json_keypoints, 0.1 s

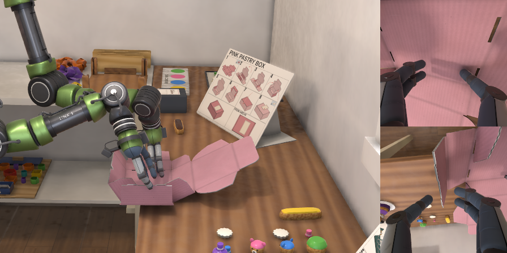R 503 -189 982, 40 4 -91, -3 100 4, 40, tips 0 -29 145, 12 28 147, -12 28 147. L 524 57 891, 16 -27 -95, 3 96 -27, 64, tips 0 39 145, 12 -41 147, -12 -41 146. Base. Camera 556 -1640 1690, 3 93 -36, 100 -3 3
{"right": {"points": [454.6, -194.0, 1092.2, 504.0, -218.7, 981.4, 502.1, -158.5, 983.6], "thumb": [0.0, -29.5, 145.4], "index": [11.5, 28.0, 146.5], "middle": [-11.5, 27.9, 146.8]}, "left": {"points": [505.1, 90.2, 1004.6, 525.4, 97.5, 879.4, 523.0, 17.1, 902.2], "thumb": [0.0, 39.4, 145.4], "index": [11.5, -41.4, 146.5], "middle": [-11.5, -41.2, 146.3]}, "base": [0.0, 0.0, 0.000]}

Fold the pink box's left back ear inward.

{"right": {"points": [455.4, -193.3, 1091.4, 504.7, -218.1, 980.6, 502.8, -157.9, 982.7], "thumb": [0.0, -29.7, 145.2], "index": [11.5, 27.4, 146.7], "middle": [-11.5, 28.1, 147.0]}, "left": {"points": [505.7, 90.9, 1003.5, 526.1, 107.3, 875.6, 523.2, 8.6, 903.7], "thumb": [0.0, 58.5, 145.3], "index": [11.5, -42.1, 147.1], "middle": [-11.5, -41.3, 147.1]}, "base": [0.1, 0.2, 0.000]}
